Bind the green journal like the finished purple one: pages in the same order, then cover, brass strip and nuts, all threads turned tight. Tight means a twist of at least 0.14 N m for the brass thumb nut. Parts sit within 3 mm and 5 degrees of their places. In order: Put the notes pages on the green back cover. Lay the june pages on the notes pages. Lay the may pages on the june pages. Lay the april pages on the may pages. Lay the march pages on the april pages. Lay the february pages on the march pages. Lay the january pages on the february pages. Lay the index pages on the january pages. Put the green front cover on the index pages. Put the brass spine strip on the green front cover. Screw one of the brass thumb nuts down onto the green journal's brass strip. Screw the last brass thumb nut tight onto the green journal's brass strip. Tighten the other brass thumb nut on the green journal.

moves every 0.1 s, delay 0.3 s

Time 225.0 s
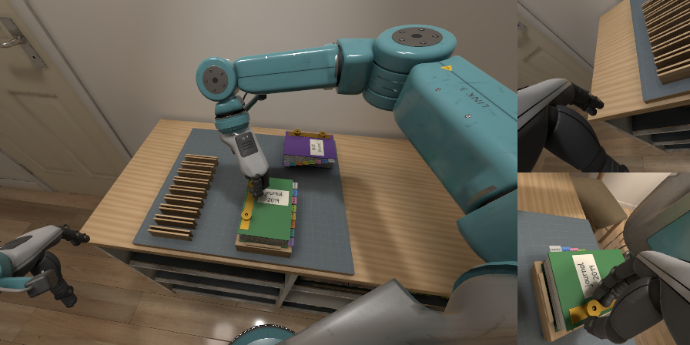C551 R495599318494600507564509424023t515528624i524566625m506566625e545538322 L415605274503600492539492408096t515512623i521394624m504394625e401603205 E477550

hold
hold
R500500500501501500500t500502500i500499500m500497500
R500500499501502499500t500504500i500496500m500495500
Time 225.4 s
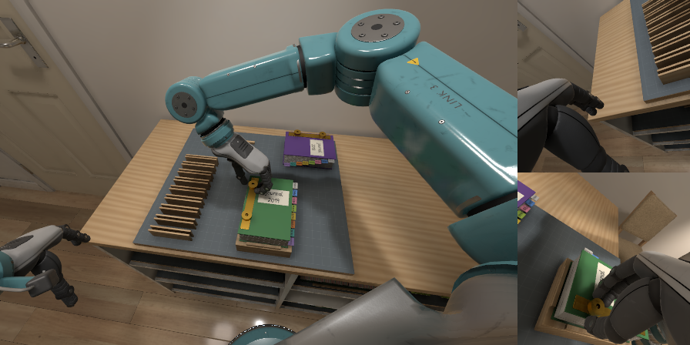C551 R495601318500600500589500454023t515528624i524566625m506566625e538534321 L415605274503600492539492408096t515512623i521394624m504394625e401603205 E477550

R501500500500504499500m500495500
R500500500500505500500t500504500i500496500m500496500
R500500500500507501500i500501500
R500500500500513500500i500499500m500498499
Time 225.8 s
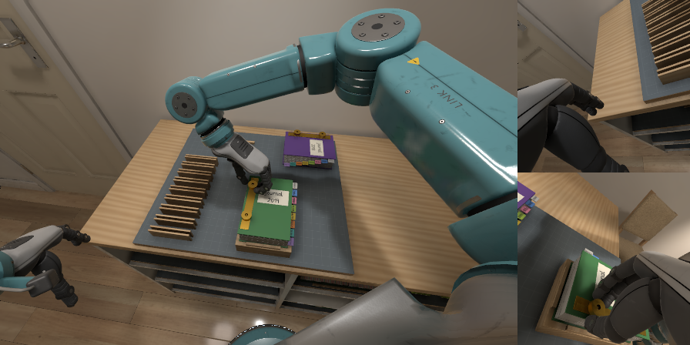C551 R495601318500600501588500453020t516529624i524565625m506564625e537534321 L414605274503600492539492408096t515512623i521394624m504394625e401603205 E477550

R500500501500531500500t501507498i499496499m500496498e512502503
R500501501500549501500t501510497m500495497
R500500501500558501500t501508498e533503506
R501500501500560500500t501508497
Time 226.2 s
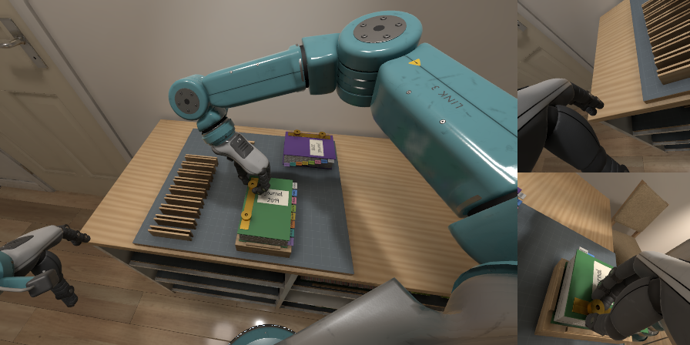C551 R495601318500600500582500443017t515531624i524564625m506561626e539535321 L414605274503600493539492408096t515512623i521394624m504394625e401603205 E477550

R501500501500560500500t502509497i499495498m500495498e548499501
R501500500500559501500t502510497
R501500500500557501500t502511497i499494498m499494498e552494494
R501500500500555501500
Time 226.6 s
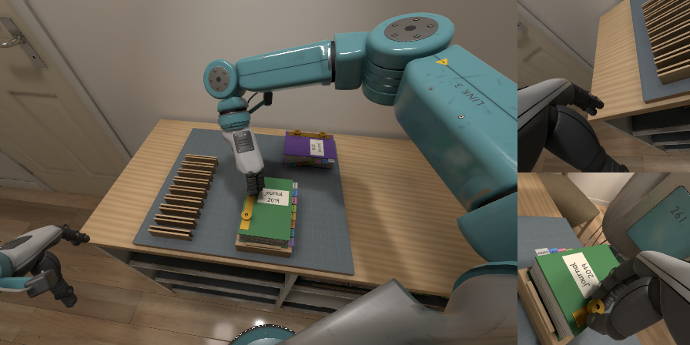C551 R495601318500600501517501401014t515533624i524563625m506561625e552536323 L415605274503600493539492408096t515512623i521394624m504394625e401603206 E477550

R501499500500550501500e541489489
R500499499500544501500
R500500499500537501500e522483490
R500499499499531501500
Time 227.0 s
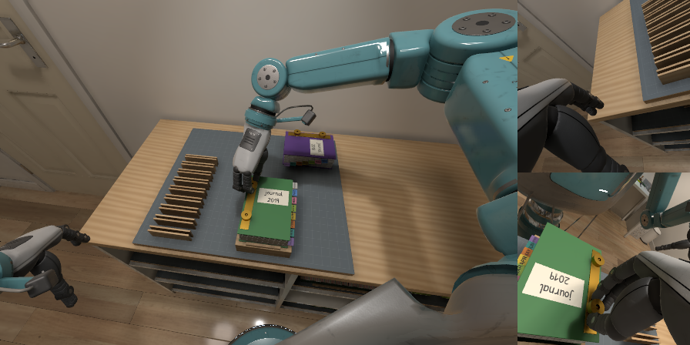C551 R495601318501600501431502428013t515532624i524562625m506560625e577532319 L415605274503600493539492408096t515512623i521394624m504394625e401603205 E477550

R500499499499526501500t502510497i499496499m501497499e509489494
R500499499500522501500t502508498e508494495
R500499499500519501500t503510497e508498496
R499499499500516500500t503511497i499495499m500495498e505501498
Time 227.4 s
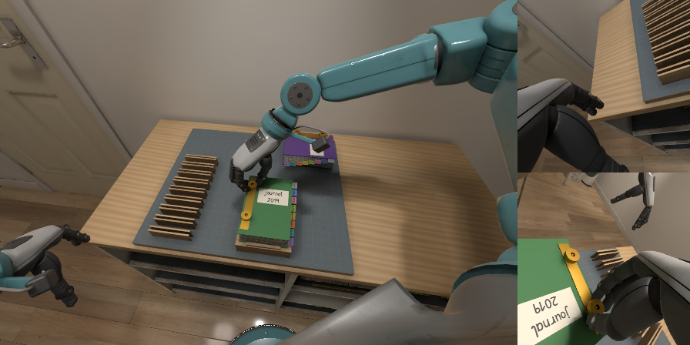C551 R496601318501600501405501468013t515532624i524562625m506559625e583527316 L414605274503600493539492408096t515512623i521394624m504394625e401603205 E477550

R499500499500513500500t502510497i500495499m499496498
R500500499500511500500t502511497m499495498e503502499
R500499499500510500500i499495498
R499499500499510500500
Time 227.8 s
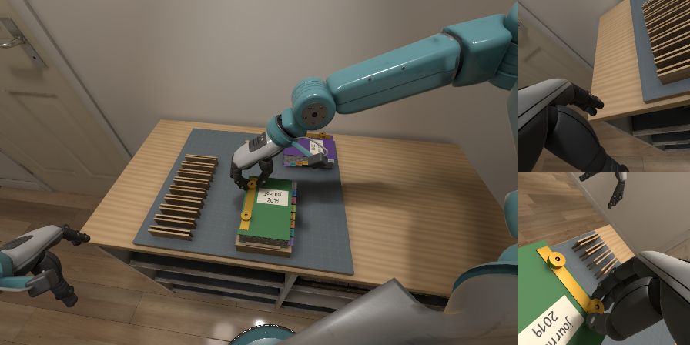C551 R495601318500600501400500498014t515532624i523562625m507560625e586526315 L414605274503600492539492408096t515512623i521394624m504394625e401603205 E477550

R500499500500511500500
R500500499500514499500t503512497
R500500499500519499500
R499500499500524500500t503510497m500497499
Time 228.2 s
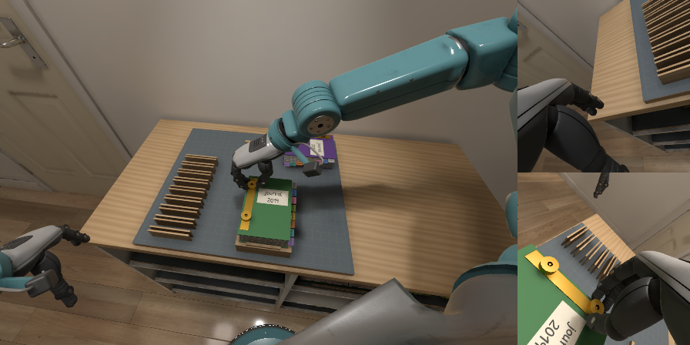C551 R495601318500600500401500512014t515532624i523562625m506559625e587526314 L414605274503600492539492408096t515512623i521394624m504394625e401603205 E477550

R499500500500528500500t503512496m500496498
R499499500500531501500
R499499500500534501500e481504508
R499500500500536500500
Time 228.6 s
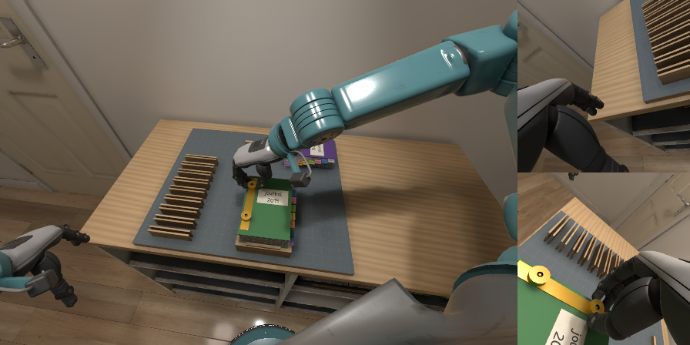C551 R496601318501600501409500542014t515532624i523562625m506559625e586530316 L414605274503600493539492408096t515512623i521394624m504394625e401603205 E477550

R499499500500539500500
R499499500500542500500e456502511
R498500500500545500500e447499509
R498499500501548499500e446499507
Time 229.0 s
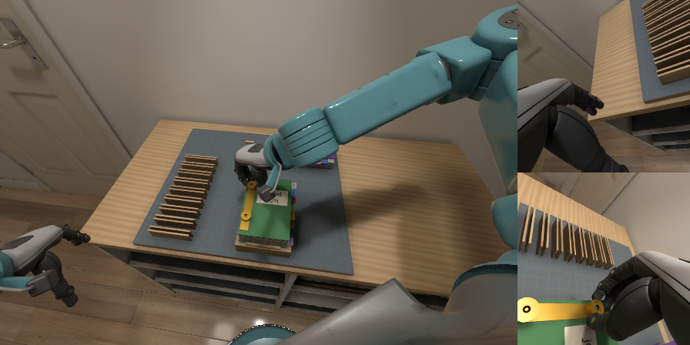C551 R496602318500600500441500581013t515532624i523562625m506559625e576533320 L414605274503600492539492408096t515512623i521394624m504394625e401603205 E477550

R498499500501550499500e448501503
R498500501500548499500e452491498
R499499501500531499500
R499499501501512499500e487493498
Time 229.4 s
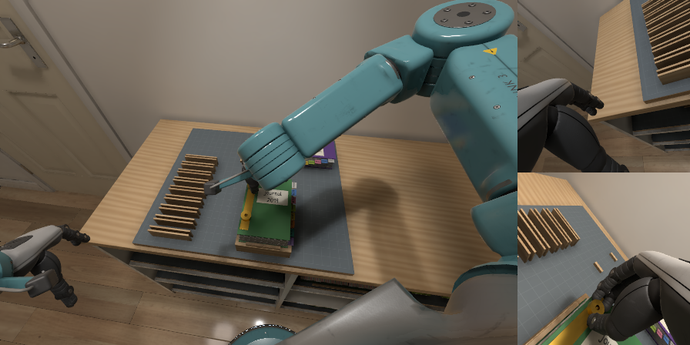C551 R496601318500600500505500600014t514532624i523562625m506559625e555532323 L414605274503600493539492408096t515512623i521394624m504394625e401603205 E477550

hold
hold
hold
R499499501500499500500t504509498i500496499m500497499
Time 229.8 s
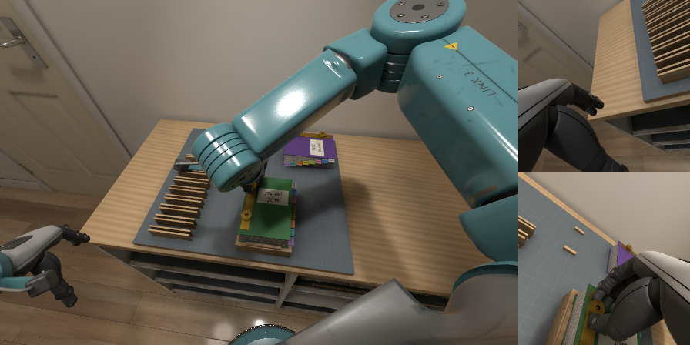C551 R496601317500600500540500592014t513532624i523562625m506560625e547529322 L414605274503600492539492408096t515512623i521394624m504394625e401603206 E477550

R498498502500497500500t501503500i500499500m500499500
R498497502500494499500t500499500i500501500m500501500
R499496501499488499500t500499500i500502500m500501500
R500495501494470500500t501499499i500503500m500502499
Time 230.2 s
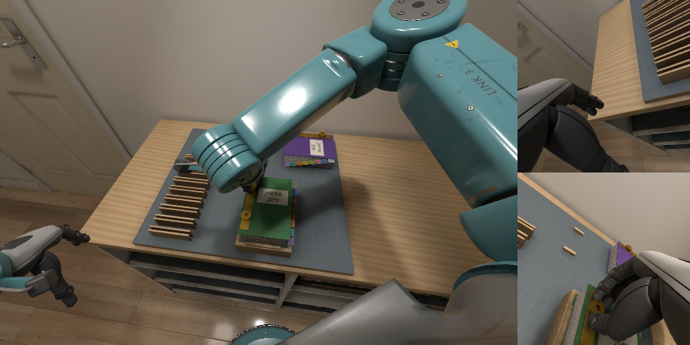C551 R495601318500600501539499592014t514532624i524562625m505560625e547529322 L414605274503600493539492408096t515512623i521394624m504394625e401603206 E477550

R501496502489453500500e552492498
R500497502487446499500i499500500e556495495
R499497502488445497500t500499500i500499500m500503500
R498498501490446495500t501498501i500500501
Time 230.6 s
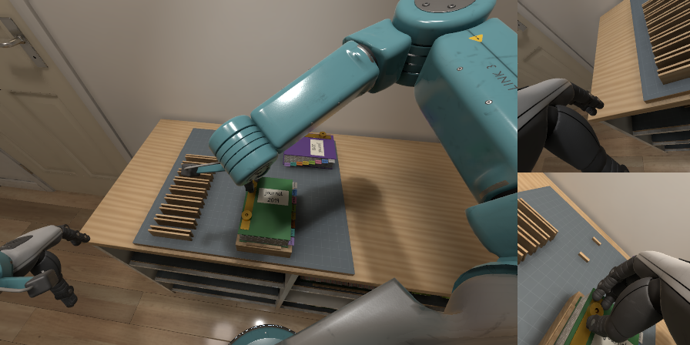C551 R495599318501600493498507600019t514530624i523564625m505562625e560526321 L415605274503600493539492408096t515512623i521394624m504394625e401603205 E477550

R498499501492448494500i501501501m501503501e517499496
R497499500494449493500i500502501
R497499499496449493500
R498499498498447494500i500501500
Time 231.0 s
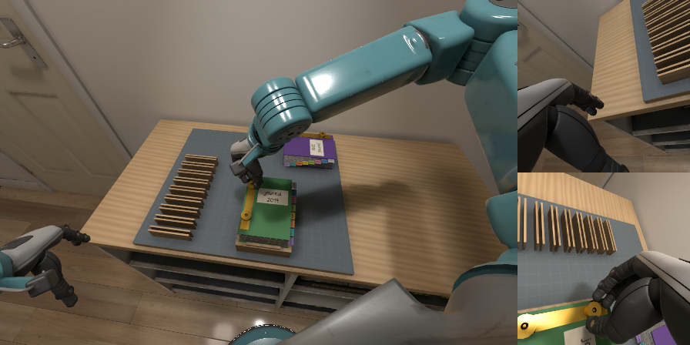C551 R495598318518597484429524566022t514528624i523565626m506565625e574526319 L414605274503600492539492408096t515512623i521394624m504394625e401603205 E477550

R499500497499445495500e490504503
R500500497500444497500
R501501496500442498500
R503501497499441500500
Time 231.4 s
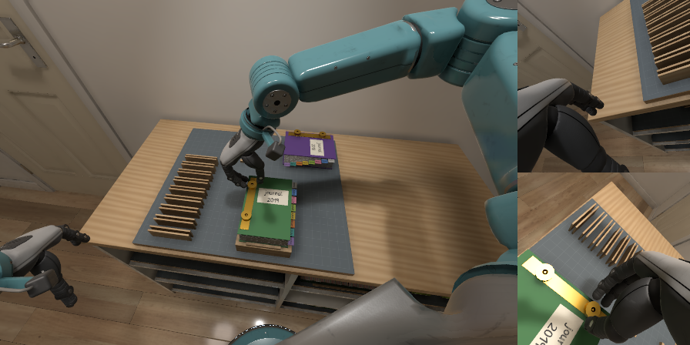C551 R495598318533594502406533497023t515528624i524566626m506566625e571528320 L414605274503600492539492408096t515512623i521394624m504394625e401603205 E477550

R503500499498442502500e488511504
R503500500496442503500
R503501501494442502500e483510503
R503501501492442501500
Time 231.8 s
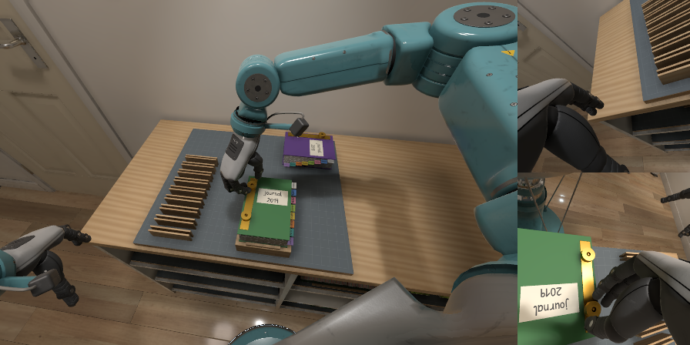C551 R495598317521595525440532427023t515528624i524566626m506566625e567533322 L414605274503600492539492408096t515512623i521394624m504394625e401603205 E477550

R503501502491443500500
R501503503489443497500e465506501
R499503503489443494500
R498504502490443492500e456494495
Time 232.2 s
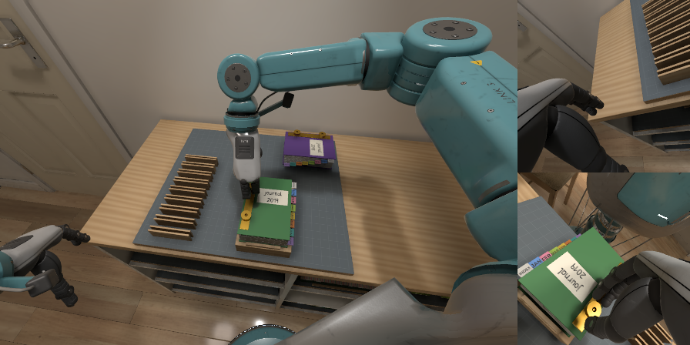C551 R495599318497598521517521404023t515528624i524566626m506566625e558538323 L414605274503600493539492408096t515512623i521394624m504394625e401603205 E477550

R498507501492447491500e457484492
R499505501496467494500e472484493
R500502501499488497500
hold
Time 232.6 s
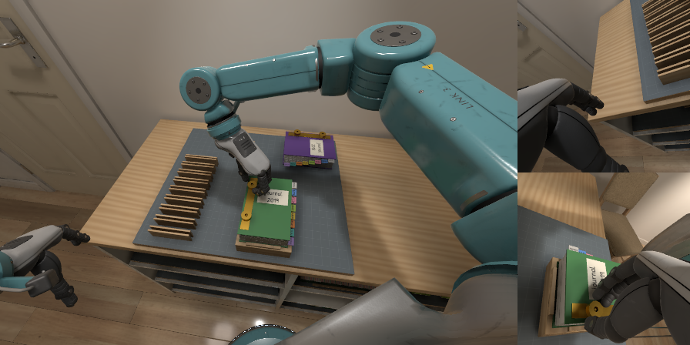C551 R495600318497600503579505438023t515528624i524566626m506566625e544538322 L414605274503600493539492408096t515512623i521394624m504394625e401603205 E477550

hold
R500500500500502501500t500503500i500496500m500497500
R500500499500504501500t500505500i500494500m500495500
R500501499500504500500t500505500m500495500
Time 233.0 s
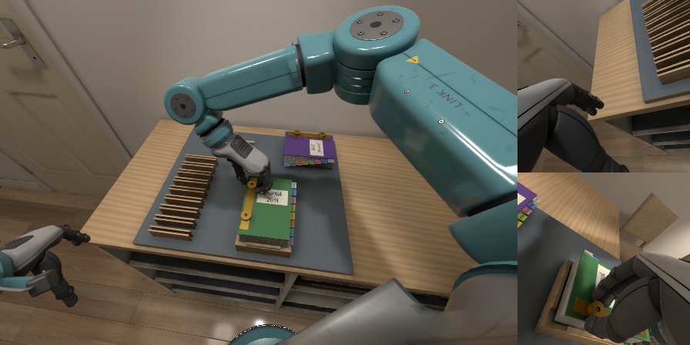C551 R495601318501600500589500455023t515528624i524566626m506566625e537534320 L414605274503600492539492408096t515512623i521394624m504394625e401603205 E477550

R500501500500505500500t500501500i500498500m500499500
R500500500500507500500t501505499i500498499m500499499
R500500500500513500500t501510497i499496498m500497498
R500500500500529501500t501513496i499494498m500495498
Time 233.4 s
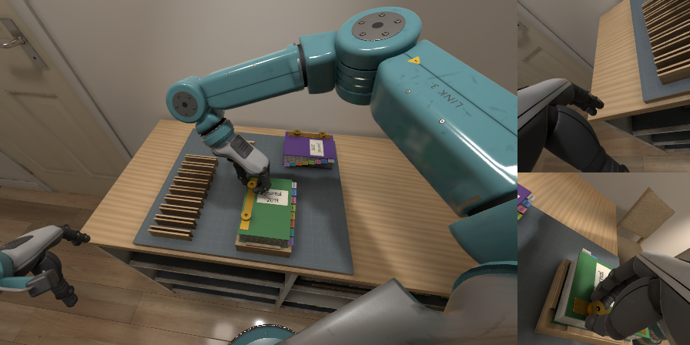C551 R495601318500600500587500451017t515530625i524561626m506562626e538534321 L414605274503600493539492408096t515512623i521394624m504394625e401603205 E477550

R500500500500547501500e523504505
R500500501499555500500t502512496i499493498m499494498
R500500501499557500500e538501504
R501500500500557500500
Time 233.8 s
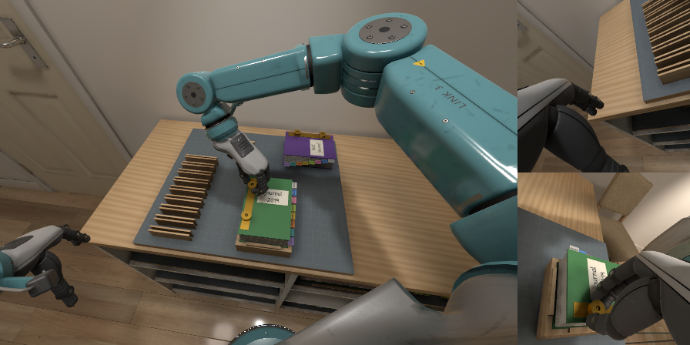C551 R495601318500600501558501419014t514532624i524561625m507562625e543536322 L414605274503600492539492408096t515512623i521394624m504394625e401603205 E477550

R501500500500556501500t503511497e549497499
R499500500500555501500
R498500500500553501500e545493492
R497500501500549501500
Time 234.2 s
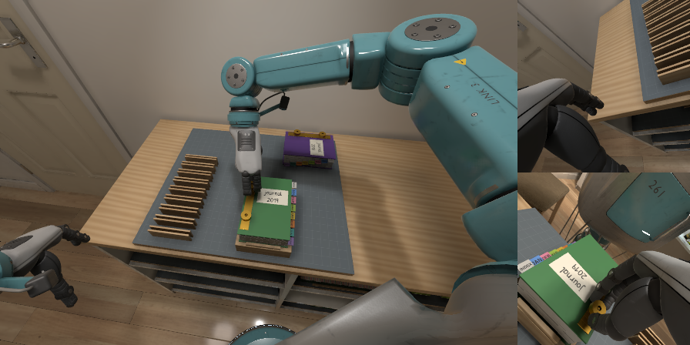C551 R496601318501600501489501401012t513533623i525559625m506562625e556536323 L414605274503600493539492408096t515512623i521394624m504394625e401603205 E477550

R498500501500545501500m500490496e533487489
R499500502500539501500i499496499m500491497
R499500502501532501500t498509497
R498499502501526500500m500493497
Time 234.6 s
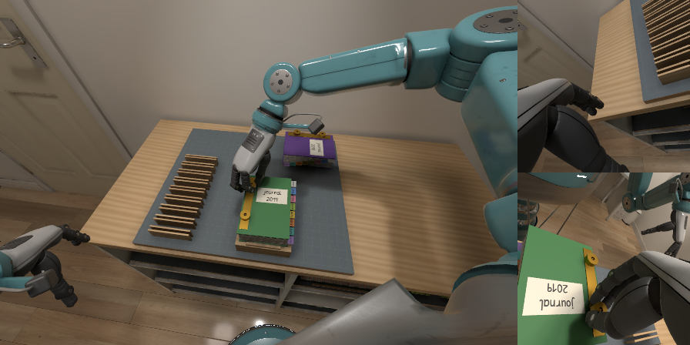C551 R496601318501600500424500435011t517534624i524557624m506563625e576533320 L414605274503600493539492408096t515512623i521394624m504394625e401603206 E477550

R498499502501523500500e509492495
R499500503501520500500e506500497
R499500503501517500500e505501498
R499499503501513500500t497511497i499498499
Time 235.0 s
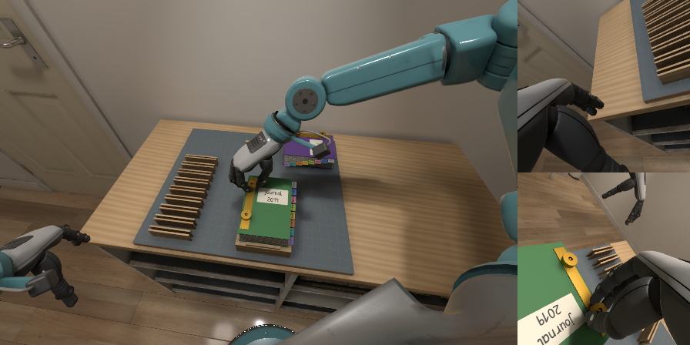C551 R496601317500600500402500480011t517533624i524556624m506562625e584527316 L414605274503600493539492408096t515512623i521394624m504394625e401603205 E477550

R499499503501511500500
R500500503501510500500
R500500503501509500500
R500500504501510500500
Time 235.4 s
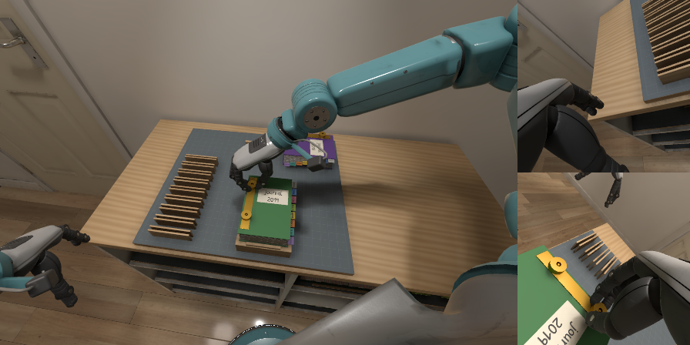C551 R495601317500600499400500502011t516533624i524556624m506562625e586526315 L414605274503600493539492408096t515512623i521394624m504394625e401603206 E477550

R500500504502511499500
R500499504502511499500
R500500504501512499500t497510497
R500500503501518499500
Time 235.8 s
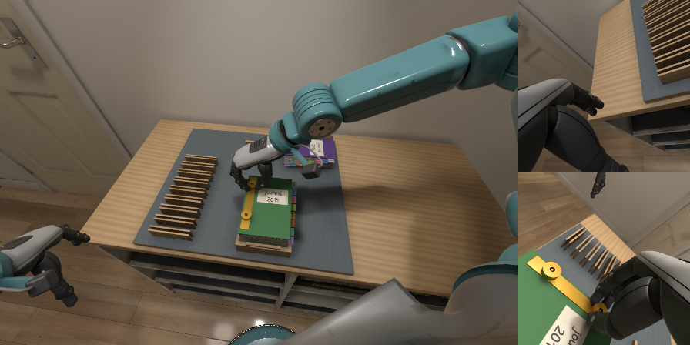C551 R495601317499600499402499517011t516533624i524556624m506562625e587526315 L414605274503600493539492408096t515512623i521394624m504394625e401603206 E477550

R500500503501524499500
R501500504502529500500
R501500504502531500500
R501500504501534499500
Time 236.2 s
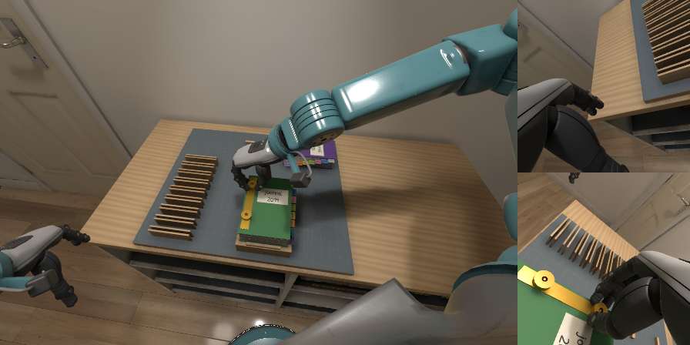C551 R495601317500600499407500538011t514534624i524556624m506563625e587528315 L415605274503600493539492408096t515512623i521394624m504394625e401603206 E477550

R501500504501536499500t500509497i499497499m500490497e471501511
R501500503501538499500e463500511
R501500503501541499500
R502500502501544498500e450500508
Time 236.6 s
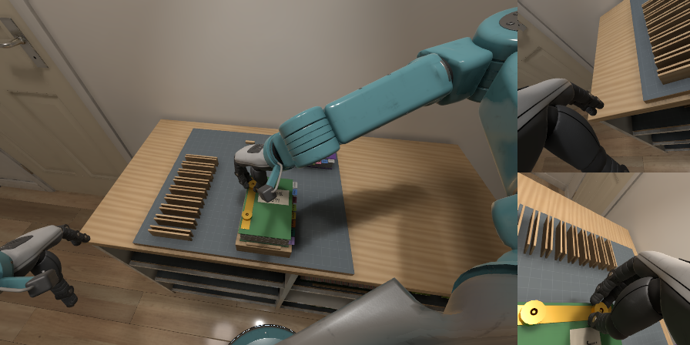C551 R495601317499600499434500575011t513534624i523556624m506564625e582532318 L415605274503600493539492408096t515512623i521394624m504394625e401603206 E477550

R502500501501546498500e449498505
R502501501501548498500e451500502
R503501500500545499500e455492497
R503500499500529499500
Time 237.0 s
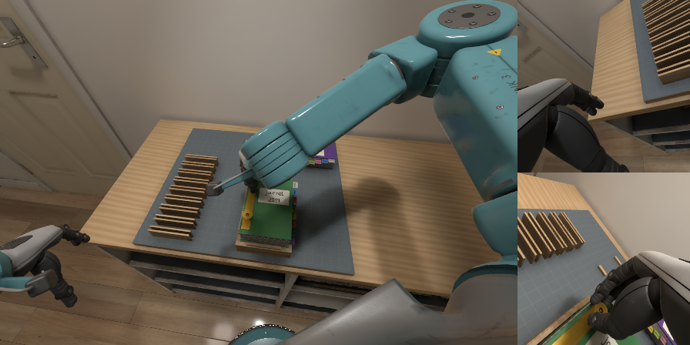C551 R495601317499600500498500600011t514534624i523556624m507563626e559532322 L415605274503600492539492408096t515512623i521394624m504394625e401603205 E477550

R503500499
hold
R502501498500500498500
hold
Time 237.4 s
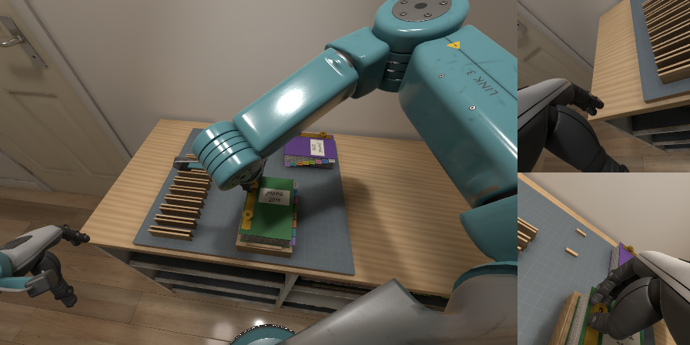C551 R495601318498600500540500592011t514534624i523556624m507563626e549529322 L415605274503600492539492408096t515512623i521394624m504394625e401603205 E477550

hold
Rt501510498m499491497
Rt501507498m499493498
R503500499500498499500t500502499i500499499m500498499
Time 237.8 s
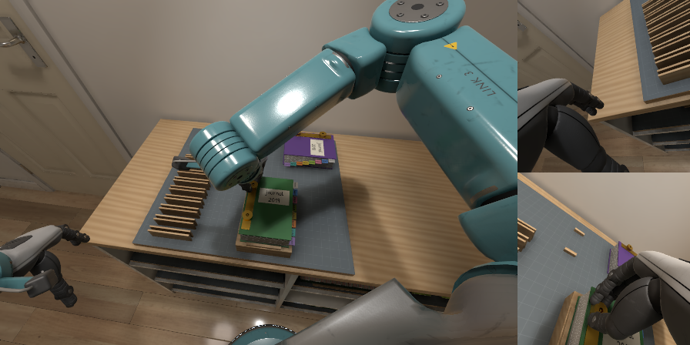C551 R495601318499600500541500591011t514534624i523556624m507563626e548530322 L415605274503600492539492408096t515512623i521394624m504394625e401603205 E477550

R502499499500496499500t499499500i500501500m501500500e501495499
R502498499500493499500t499499500i500501500m501501500
R502497499500488499500t499498500i500502500m500502500
R502496501495471500500t499497500i499502500m500502500
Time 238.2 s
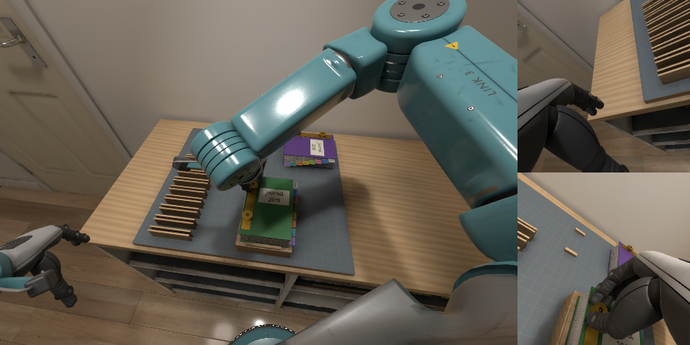C551 R495601318499600500539500592012t515533624i524557624m506564626e548530322 L415605274503600492539492408096t515512623i521394624m504394625e401603205 E477550

R501495502490453500500t499496499i499502499m500503499e551492498
R500495503488444498500t500498500e555495495
R499496503489443496500m500501500e546497493
R497497503491445495500m500499500e532499494
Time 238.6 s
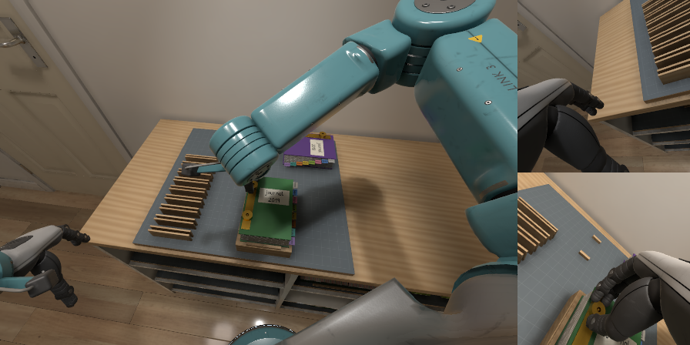C551 R495600317500600491499509600019t514530624i524561625m507567626e560527321 L414605274503600492539492408096t515512623i521394624m504394625e401603205 E477550

R497498502493446495500
R497499501495448494500t501499500i500503501
R497499499497449494500i500504501e497500501
R498499498498447495500m499499500
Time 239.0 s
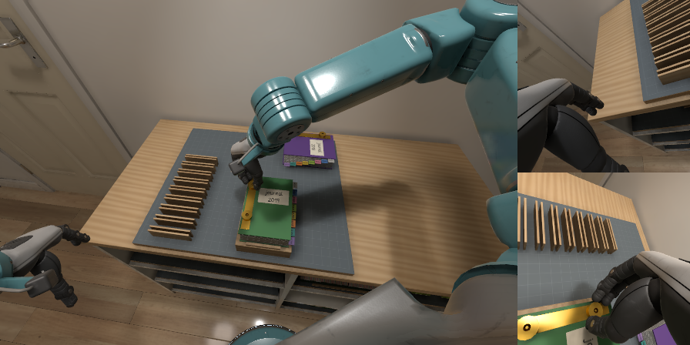C551 R495599318518597484429525566021t514529624i523561624m507567626e574526319 L414605274503600493539492408096t515512623i521394624m504394625e401603205 E477550

R499499498499445495500i500502501
R500500497501444497500
R501500496501442499500i500501500e487509504
R503501497500442500500e489508503
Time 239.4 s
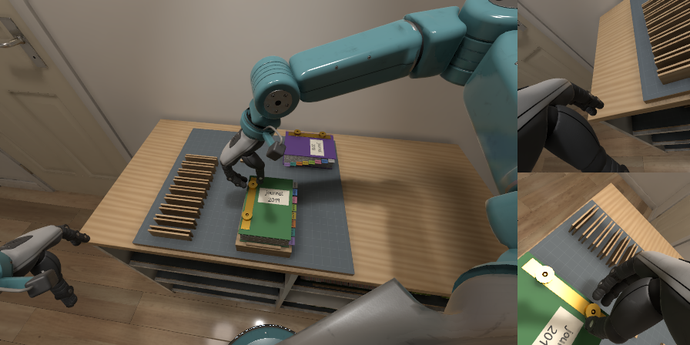C551 R495598318533594501406533497023t515528624i523565625m506567625e571528320 L414605274503600492539492408096t515512623i521394624m504394625e401603206 E477550

R503501499498442501500
R503501499496442502500
R504501500494442503500e485510503
R503501502492442502500e478508503
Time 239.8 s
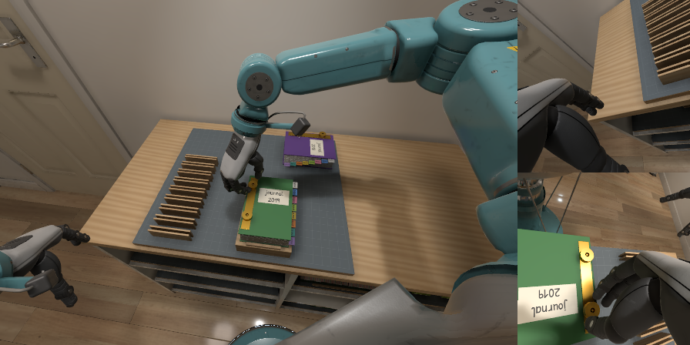C551 R495598317524594523432533434023t515528624i523566625m506566625e568531321 L414605274503600493539492408096t515512623i521394624m504394625e401604206 E477550

R502501503491442500500
R501502503490443497500
R500503503490443495500e460504499
R498505502490443492500e455493495
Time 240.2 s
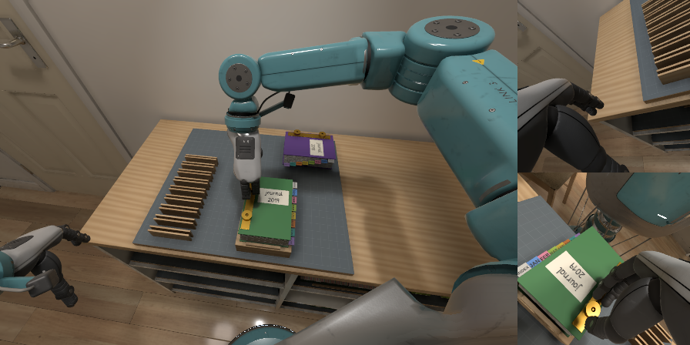C551 R495599318499597523506523403023t515528624i523566625m506566625e561536323 L414605274503600492539492408096t515512623i521394624m504394625e401603205 E477550

R498506502492447490500e456489493
R499505501496467493500e472491494
R500502501499488498500
hold
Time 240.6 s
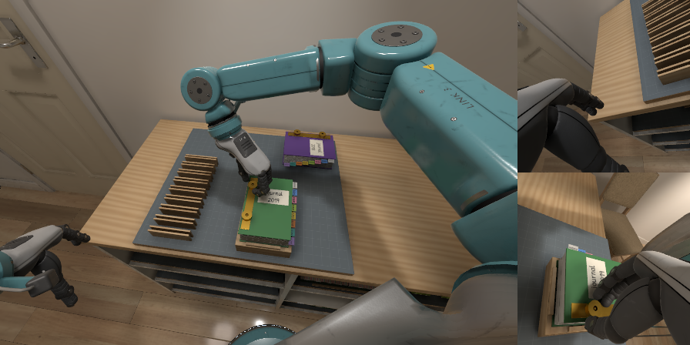C551 R495600318496600503578505438023t515528624i523566625m506566625e545537322 L414605274503600492539492408096t515512623i521394624m504394625e401603205 E477550

hold
R499501500500502500500t500502500i500498500m500497500
R500500500500503499500t500504500i500496500m500495500
R500500499500504500500m500495500
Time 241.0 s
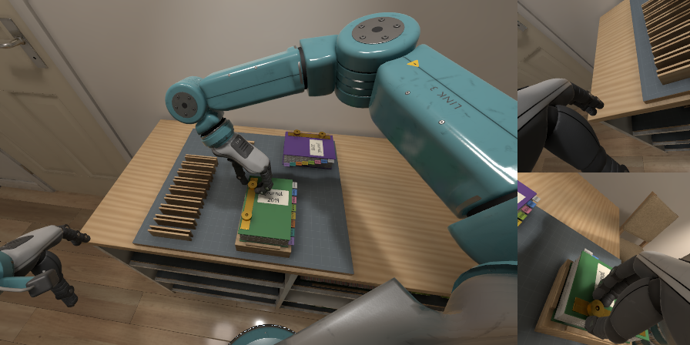C551 R495601318500600500589500455023t515528624i523566625m506566625e538535321 L414605274503600493539492408096t515512623i521394624m504394625e401603205 E477550

R500500500500505500500t500503500i500496500m500500499
R500500500500507500500t500501500i500499500m500499499
R500501500500513500500t501508498i499496499m500495498
R500501500500531500500t502514495i499494497m500492497e512502503
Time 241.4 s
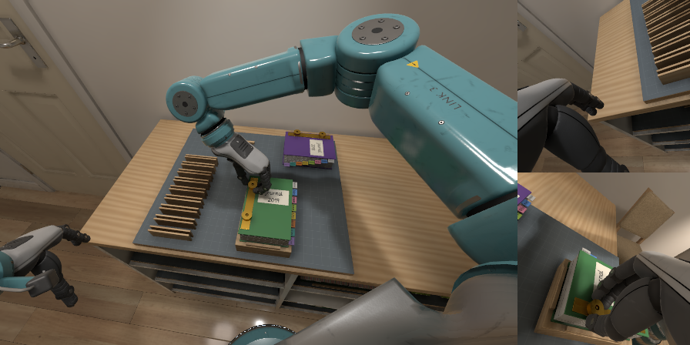C551 R495601318500600500587500451017t515531624i524563625m506562626e538535321 L414605274503600492539492408096t515512623i521394624m504394625e401603205 E477550

R500500501501548500500t501508498i499496499m500496499
R500500501500557501500t502509497i499496498m500497499e534503505
R500500500500559501500i499495499
R500500500500559500500t502510497i499494498e547500501
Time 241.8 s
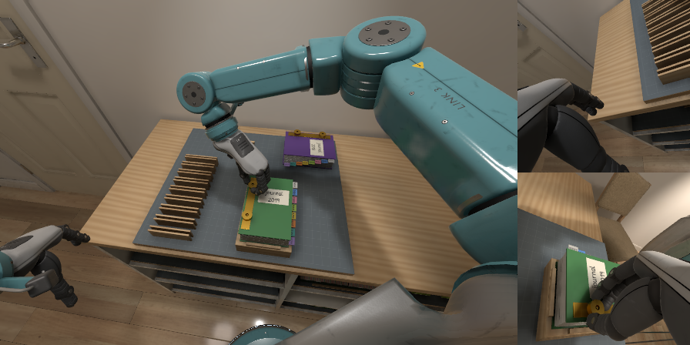C551 R495601318500600500566500424013t515533624i524562625m506560624e541536321 L415605274503600492539492408096t515512623i521394624m504394625e401603205 E477550

R500500500500558500500m500496498
R500500500500556501500t502511497m500495499e551494494
R500499500500553501500t503512497
R500499500500549501500i499494499
